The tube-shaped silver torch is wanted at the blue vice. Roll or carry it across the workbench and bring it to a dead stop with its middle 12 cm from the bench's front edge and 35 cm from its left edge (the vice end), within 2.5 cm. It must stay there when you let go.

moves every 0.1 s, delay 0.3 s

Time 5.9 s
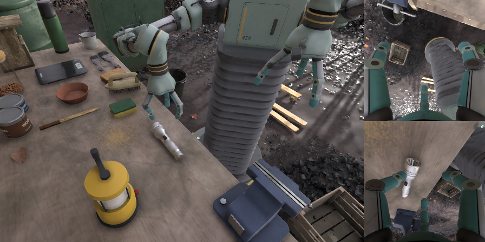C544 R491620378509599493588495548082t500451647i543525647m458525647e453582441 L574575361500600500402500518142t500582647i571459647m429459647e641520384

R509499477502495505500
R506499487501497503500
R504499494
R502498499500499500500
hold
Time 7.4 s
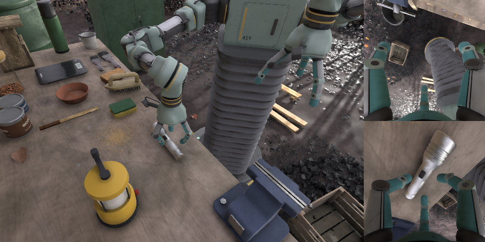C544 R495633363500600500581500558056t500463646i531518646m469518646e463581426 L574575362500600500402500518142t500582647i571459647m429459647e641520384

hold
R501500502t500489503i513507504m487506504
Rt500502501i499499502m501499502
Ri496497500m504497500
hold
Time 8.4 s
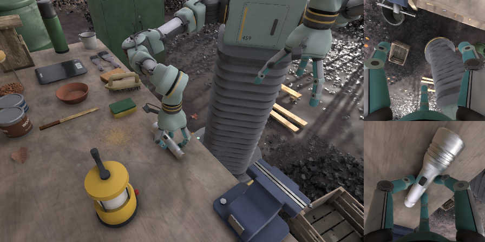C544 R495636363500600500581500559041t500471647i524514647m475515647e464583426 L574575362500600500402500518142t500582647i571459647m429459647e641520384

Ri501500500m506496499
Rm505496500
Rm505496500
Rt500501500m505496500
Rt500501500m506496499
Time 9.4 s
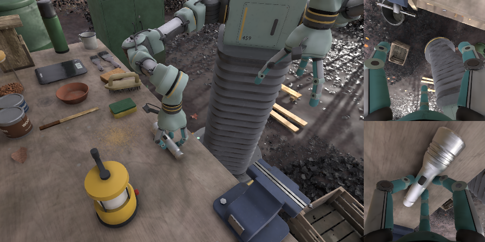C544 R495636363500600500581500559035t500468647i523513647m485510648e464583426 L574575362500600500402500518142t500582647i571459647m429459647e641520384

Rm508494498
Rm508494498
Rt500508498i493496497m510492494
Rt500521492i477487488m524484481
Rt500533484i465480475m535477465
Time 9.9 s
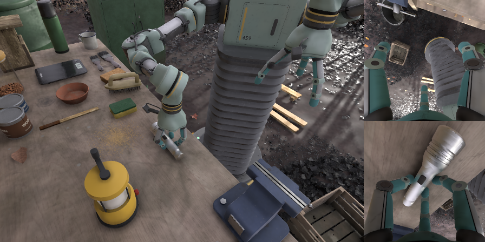C544 R495636363500600500581500559032t500467647i523513647m490508649e464583426 L574575362500600500402500518142t500582647i571459647m429459647e641520384

Rt500535481i467481474m535475461
Rt500535481i473484478m527474469
Rt500535481i473485479m525475471
hold
Rm524474471
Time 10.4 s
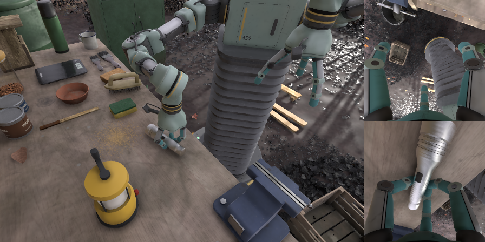C544 R495637363500600500581500559018t500471646i512506641m502508643e464583426 L574575362500600500402500518142t500582647i571459647m429459647e641520384

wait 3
Ri473484478m523473472
R502496501
hold
R502496502
Ri473483478m522472473
hold
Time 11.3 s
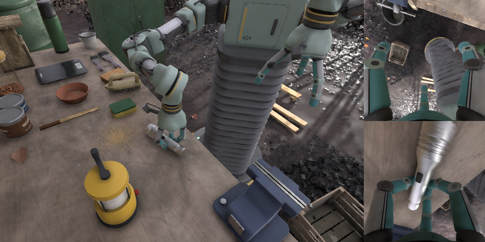C544 R495636363500600500581500559017t500471646i511506641m501508643e464583426 L574575362500600500402500518142t500582647i571459647m429459647e641520384

R501497501
hold
R501494501
R501490501i474483476m521471473
R501483501
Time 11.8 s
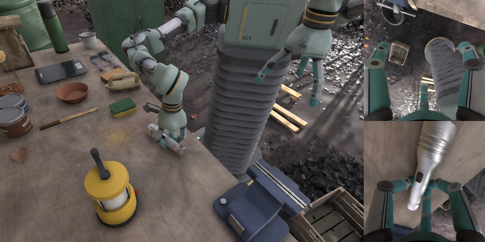C544 R495636363500600500581500559017t500471646i511506641m501508644e463583426 L574575362500600500402500518142t500582647i571459647m429459647e641520384

R501476501500500500500
R501470500m521471474
R501468500
R501471500m520471475
R501476501
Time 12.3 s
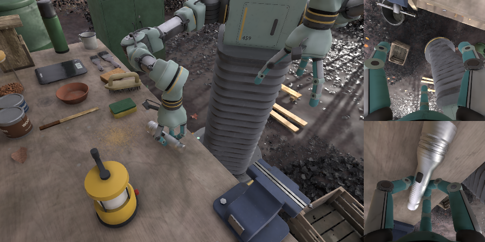C544 R495631363500600500581500559017t500471646i511506641m501507644e463579425 L574575362500600500402500518142t500582647i571459647m429459647e641520384

R500483501
hold
R501495501m519470476
hold
hold
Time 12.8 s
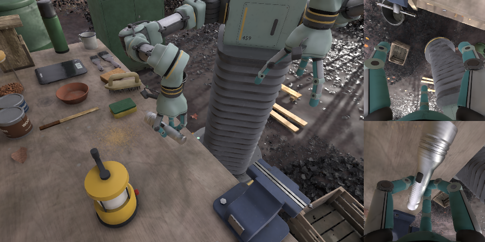C544 R495621363500600500581500559017t500471646i511506641m500507644e462573425 L574575362500600500402500518142t500582647i571459647m429459647e641520384

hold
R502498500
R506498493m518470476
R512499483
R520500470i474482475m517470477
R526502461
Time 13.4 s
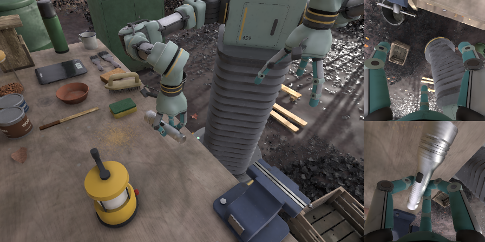C544 R495620363500600500581500559017t500471646i511506641m500507644e463573424 L574575362500600500402500518142t500582647i571459647m429459647e641520384

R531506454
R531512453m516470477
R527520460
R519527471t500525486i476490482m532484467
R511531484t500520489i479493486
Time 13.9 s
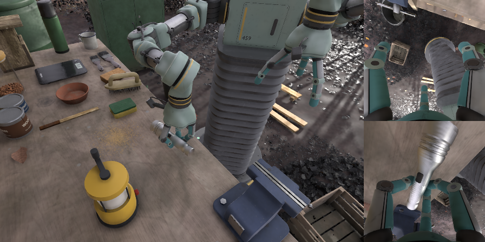C544 R503622347500600501581499559016t500470646i510506641m500507644e478572410 L574575362500600500402500518142t500582647i571459647m429459647e641520384

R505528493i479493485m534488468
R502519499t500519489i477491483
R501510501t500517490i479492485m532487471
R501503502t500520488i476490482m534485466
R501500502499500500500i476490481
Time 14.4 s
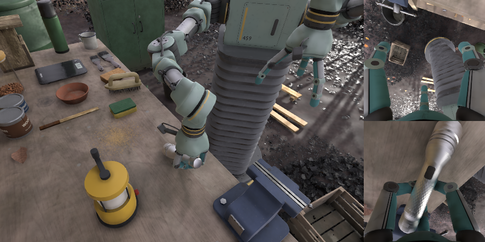C544 R509634336500600501581500559000t500487641i506500638m498496643e489577404 L574575362500600500402500518142t500582647i571459647m429459647e641520384

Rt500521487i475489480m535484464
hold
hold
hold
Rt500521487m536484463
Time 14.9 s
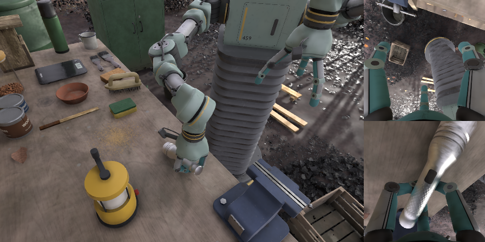C544 R510636336500600500581500559000t500487642i506500639m499496644e489579405 L574575362500600500402500518142t500582647i571459647m429459647e641520384

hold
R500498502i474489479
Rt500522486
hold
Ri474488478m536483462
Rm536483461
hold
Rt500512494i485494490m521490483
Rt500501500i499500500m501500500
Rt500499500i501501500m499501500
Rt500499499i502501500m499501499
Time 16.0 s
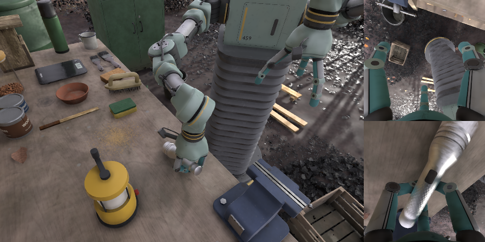C544 R509636336500600500581500559000t500487642i506500640m499496645e489579405 L574575362500600500402500518142t500582647i571459647m429459647e641520384

Rm500500499
hold
Rt500499499i501500500m499501499
Rt500498500i501500500
hold
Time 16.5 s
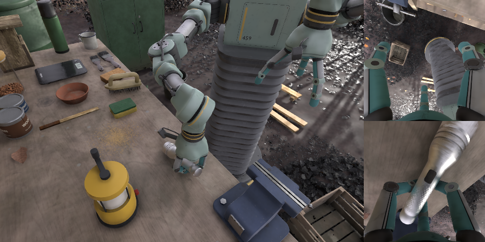C544 R509636336500600500581500559003t500484643i508502640m496498646e489579405 L574575362500600500402500518142t500582647i571459647m429459647e641520384

Rt500499500
Rt500494502i506505503m492506501
Rt500490503i510508505m486511502
Rt500488504i513511506m487511502
Rt500490503i512509505
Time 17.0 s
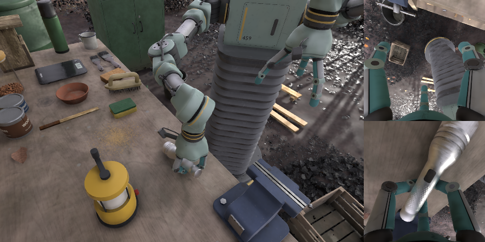C544 R509636336500600500581500559006t500482643i510502641m495499645e489579405 L574575362500600500402500518142t500582647i571459647m429459647e641520384

Rt500491501i509507502m494505500
Rt500498500i499500500m502499499
Rt500509497i490494496m508495496
Rt500520494i478487490m517490491
Rt500529488i469481480m530482479
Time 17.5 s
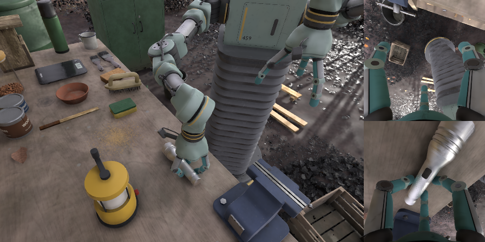C544 R509636336500600500581500559041t500466647i525515647m481511647e489579405 L574575362500600500402500518142t500582647i571459647m429459647e641520384

Rt500531485i471482478m531480476
R501499502t500527487i480485484m522483482
Rt500518494i494493496m506493495
Rt500505499i511503504m488504504
Rt500500501i518507506m480505506
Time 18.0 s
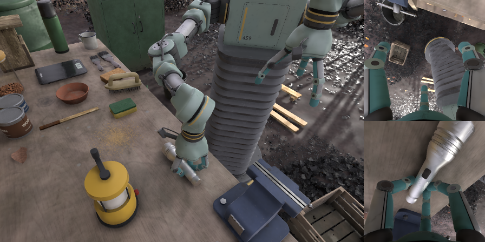C544 R509636336500600500581500559018t500470646i507509641m495509641e489579405 L574575362500600500402500518142t500582647i571459647m429459647e641520384

Ri520507506m477505506
Rt500501500i518506504m480506504
Ri508501502m485503502
Ri501499500m493501500
Rt500497500i501500500m498500500
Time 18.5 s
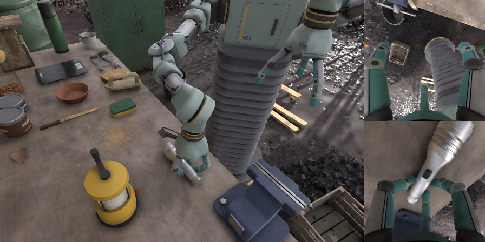C544 R509636337500600500581500559040t500470647i523515646m478515647e489579405 L574575362500600500402500518142t500582647i571459647m429459647e641520384

Rt500496500m502500499
Rt500496500m503500500
Rt500498500
Rt500492500i506504500m495503500
Rt500491500i508504500m493504500
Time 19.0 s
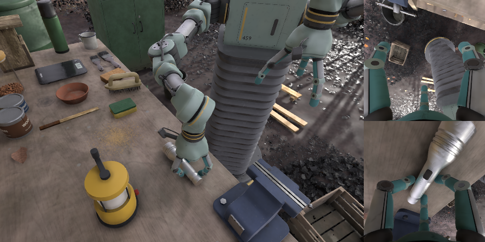C544 R509636337500600500581500559051t500468647i528516647m469517647e489579405 L574575362500600500402500518142t500582647i571459647m429459647e641520384

hold
Ri504502499
hold
hold
hold
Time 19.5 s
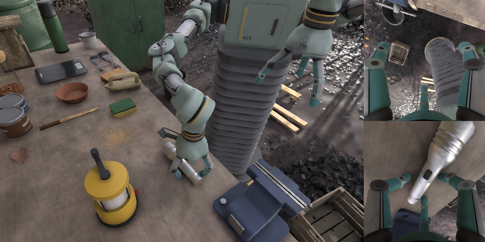C544 R509636337500600500581500559067t500458647i536521647m464521647e489579405 L574575362500600500402500518142t500582647i571459647m429459647e641520384

hold
R501492501t500493500i506504500m494504499
R501485501
R501474501
R500467502m497501500
R500458502t500491500i508505500m491505500
R500453502t500483500i515509500m485508500
R501454502t500479500i521512500m479512500
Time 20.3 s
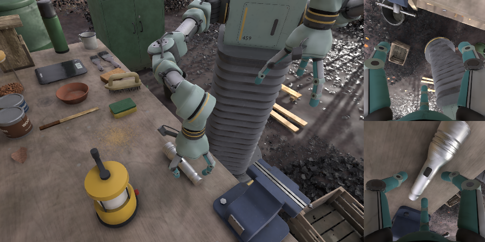C544 R509631336500600500581500559081t500451647i542524646m458524646e488575404 L574575362500600500402500518142t500582647i571459647m429459647e641520384

R501459502t500475500i523513500m477513500
R501468502t500484500
R500476502t500491500
R501485501t500495499
Rt500497500
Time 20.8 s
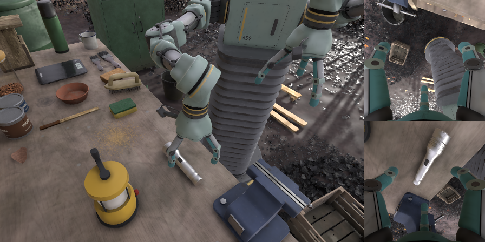C544 R509614337500600500581500559136t500425647i566538647m434538647e488563404 L574575362500600500402500518142t500582647i571459647m429459647e641520384

hold
hold
Rt500501500
hold
hold
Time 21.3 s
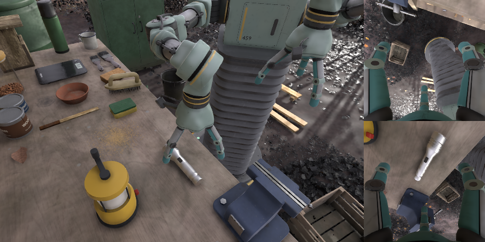C544 R509609336500600500581500559142t500417647i571541647m429541647e488560404 L574575362500600500402500518142t500582647i571459647m429459647e641520384

hold
hold
hold
hold
hold
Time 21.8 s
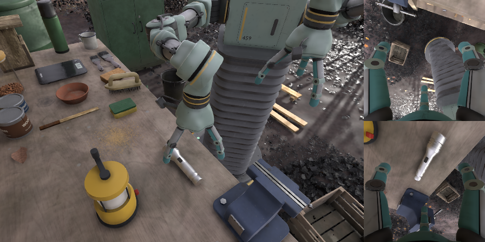C544 R509609336500600500581500559142t500418647i571541647m429541647e488560404 L574575362500600500402500518142t500582647i571459647m429459647e641520384

hold
hold
hold
hold
hold
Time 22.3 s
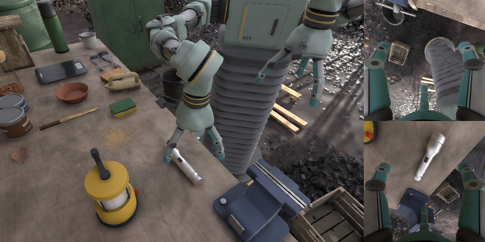C544 R509609336500600500581500559142t500418647i571541647m429541647e488560404 L574575362500600500402500518142t500582647i571459647m429459647e641520384

done
